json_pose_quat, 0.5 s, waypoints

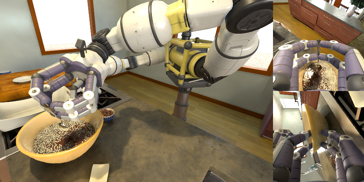R 784 525 101, 14 92 -38, -8 -37 -93, 26, tips 29 -30 234, 29 21 234, -29 20 234, -29 -25 234. L 780 767 249, 39 80 -46, 92 -30 25, 5, tips 29 16 210, 29 -14 211, -29 -12 211, -29 12 210. Camera 591 1095 466, -11 -90 -43, -99 11 3
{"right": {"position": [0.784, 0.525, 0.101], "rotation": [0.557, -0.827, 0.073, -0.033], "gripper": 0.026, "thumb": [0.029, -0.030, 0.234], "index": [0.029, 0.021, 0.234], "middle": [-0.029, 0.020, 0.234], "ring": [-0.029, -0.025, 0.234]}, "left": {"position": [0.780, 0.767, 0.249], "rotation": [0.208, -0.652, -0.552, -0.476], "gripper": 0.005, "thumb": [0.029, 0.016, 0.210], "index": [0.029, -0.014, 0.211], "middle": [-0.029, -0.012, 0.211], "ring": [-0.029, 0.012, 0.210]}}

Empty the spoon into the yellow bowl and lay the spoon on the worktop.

{"right": {"position": [0.783, 0.525, 0.101], "rotation": [0.564, -0.822, 0.073, -0.034], "gripper": 0.011, "thumb": [0.029, -0.026, 0.233], "index": [0.029, 0.016, 0.232], "middle": [-0.029, 0.016, 0.233], "ring": [-0.029, -0.018, 0.231]}, "left": {"position": [0.773, 0.743, 0.259], "rotation": [0.223, -0.624, -0.467, -0.585], "gripper": 0.000, "thumb": [0.029, 0.005, 0.203], "index": [0.029, 0.004, 0.201], "middle": [-0.029, 0.004, 0.200], "ring": [-0.029, -0.002, 0.202]}}
